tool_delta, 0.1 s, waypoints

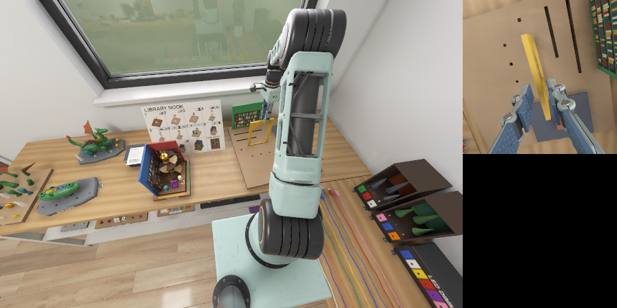R 180 562 629, 1 100 -4, -24 4 97, 24. Base. Head -10 55. Camera 1570, 0 82 57, 100 0 0

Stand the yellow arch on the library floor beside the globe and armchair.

R499500520500500500500 B500500500 E502499
